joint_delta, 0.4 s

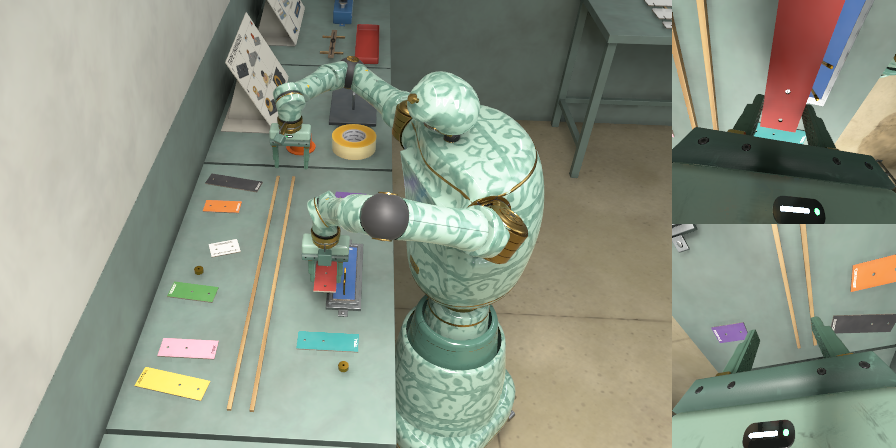R joints 106 80 -86 123 -125 120 -68, 397 -371 161, 0 0 -100, 94 -34 0, 73. L joints 131 11 -125 112 128 -64 173, 413 38 95, 0 -1 -100, -94 34 0, 54. Torso joints 263. Base. Camera 747 1191 1251, -23 -74 -64, -96 29 1

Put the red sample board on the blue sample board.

R502500501500500503499500 L561447466545514587507490 T499 B500500500
